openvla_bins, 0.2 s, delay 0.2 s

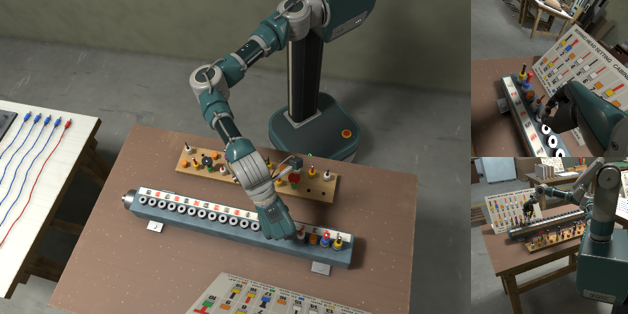R 139 187 955, 29 40 87, 33 81 -48, 5, tips 15 32 124, 16 61 126, 6 45 63, -10 42 56, -22 41 51. Base. Camera 1874, -13 -47 -87

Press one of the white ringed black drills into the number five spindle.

128 130 131 128 128 128 0 128 128 128 128 128 128 128 128 128 128 128 128 128 128 128 128 128 128
